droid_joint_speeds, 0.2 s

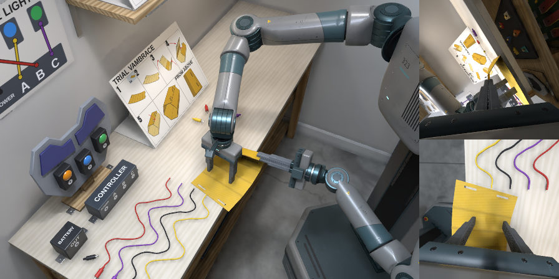R joints 79 30 -101 94 -101 74 25, 611 -140 13, 0 0 -100, 66 -75 0, 79. L joints 16 20 -74 117 -47 -40 131, 472 -138 68, 75 -65 -9, 21 37 -90, 0. Torso joints 797. Base. Camera 832 626 1090, -15 -65 -75, -97 23 0

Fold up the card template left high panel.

[0.00, 0.00, 0.00, 0.00, 0.00, 0.00, 0.00, 0.38, -0.18, -0.33, -0.12, -0.10, -0.33, -0.29, -0.15, 1.00, -0.001, 0.000, 0.000, 0.00]
